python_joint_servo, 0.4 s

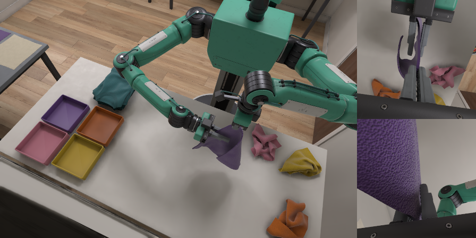R joints 76 35 -81 104 -31 26 -71, 559 74 304, -2 100 -9, -100 -2 0, 13. L joints 110 27 -83 94 109 -104 -19, 556 82 402, 0 0 -100, -100 0 0, 3. Torso joints 609. Base. Camera 972 13 1049, -47 -17 -86, -40 92 4
right.servo_j([1.319, 0.618, -1.413, 1.812, -0.533, 0.446, -1.244])
right.gripper.move(0.013)
left.servo_j([1.918, 0.470, -1.450, 1.641, 1.905, -1.812, -0.336])
left.gripper.move(0.003)
torso.move(0.609)
base.move(0.000, 0.000, 0.000)

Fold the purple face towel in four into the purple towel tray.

right.servo_j([1.258, 0.619, -1.418, 1.795, -0.514, 0.454, -1.327])
left.servo_j([1.918, 0.470, -1.449, 1.641, 1.904, -1.812, -0.337])
